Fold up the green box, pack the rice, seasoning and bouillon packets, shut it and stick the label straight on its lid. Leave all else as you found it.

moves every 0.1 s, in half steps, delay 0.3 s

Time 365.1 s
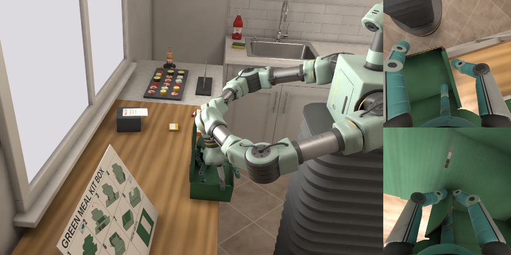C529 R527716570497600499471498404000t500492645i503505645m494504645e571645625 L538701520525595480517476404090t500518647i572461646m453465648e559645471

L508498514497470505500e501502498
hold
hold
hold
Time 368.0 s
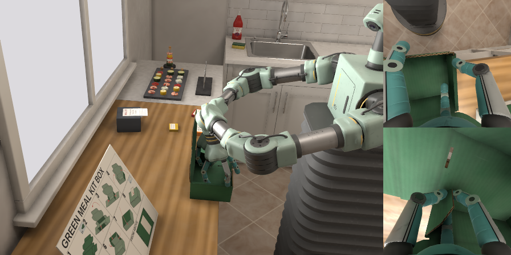C529 R527716570497600499471498404000t500492645i503505645m493504645e571645624 L541701523528593478533469411091t500519648i572461646m453465648e557642475

L502512504504500500500t500480489
L497486505502496501500
L494480510504486500500t500482493
L493482512508474502500t500485495e502500485
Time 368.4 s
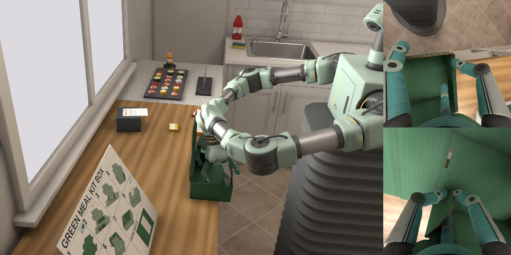C529 R527716570497600499471498404000t500492645i503505645m493504645e571645624 L541701522528593478532469411090t500518646i572461646m453465648e557642474

L498496508506476501500t500504503e506508482
L500500500t500514507e505510487
Lt500514506
Lt500510504
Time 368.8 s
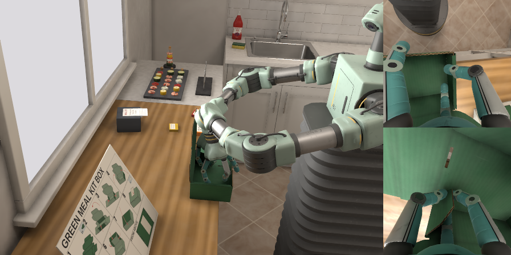C529 R527716570497600499471498404000t500492645i503505645m494504645e571645625 L540699523529594480538470412078t500500639i572461646m453465648e556640474

L499500502
hold
L502508501
L504514500
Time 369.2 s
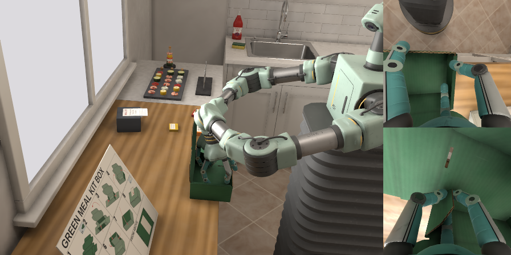C529 R527716570497600499471498404000t500492645i503505645m494504645e571645625 L541699523530594484544472415088t500515646i572461646m453465648e557641472

L505522499
L504524498
L505528499501506498500t500501500
L505532499501512498500t500502501
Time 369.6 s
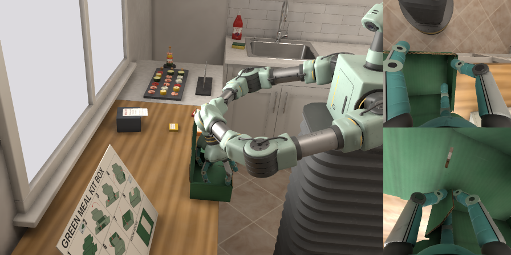C529 R527716570497600499471498404000t500492645i503505645m494504645e571645625 L541700523530594484543472414089t500517647i572461646m453465648e557641472

L505534499501514498500t500502502
L506538497503514499500t500502504
L507542495503512499500t500500504
L508544493503512499500t500497503
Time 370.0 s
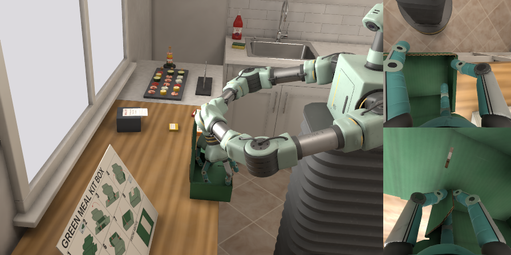C529 R527716570497600499471498404000t500492645i503505645m493504645e571645624 L541700524529594482540471413090t500517645i572461646m453465648e557642472

Lt500496503
L507546492
hold
Lt500498501
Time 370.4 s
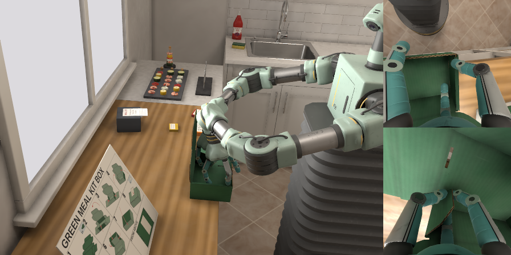C529 R527716570497600499471498404000t500492645i503506645m493504645e571645624 L542700524528594479534471411090t500517647i572461646m453465648e557642474

Lt500499500
Lt500500499
Lt500500498
R506534506t500516491i480485484m522487484 L505542491t500500499
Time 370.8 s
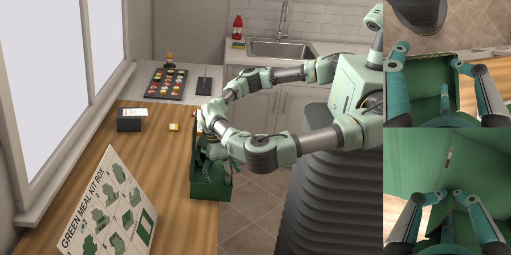C529 R527716570497600499471498404000t500492645i503506645m493504645e571645624 L542700524527594479533470410089t500517648i572461646m453465648e557641475

R501530505502500497500t500506497i493495495m508495495 L502520497503500499500t500499501
R499524506502498501500t500499500i501500500m499500500 L497492501502500501500t500498503
R502518513502490508500t500498500i502501500m498501500 L498462496504504500500t500493502
R506510517504480514500t500496500i502501500m497501500 L497438485511508502500t500492502
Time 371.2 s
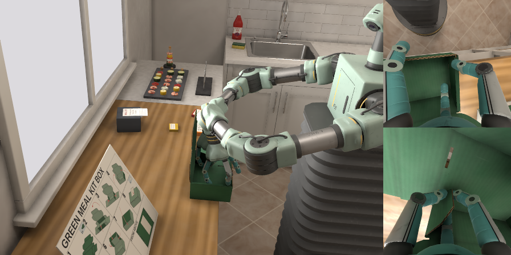C529 R527716570497600499471498404000t500492645i503506645m493504645e571645624 L542701524528594479533470410090t500518644i572461646m453465648e557642475

R513508526506470510500i503501501m497501501 L489436463520516502500t500499501e507476437
R515504534508462507500t500496501 L483454446527522502500t500504500e519506423
R517496535506460501500 L478472434531526502500t500506500
R516484532505462499500i503499501m499499500 L475480432531530502500
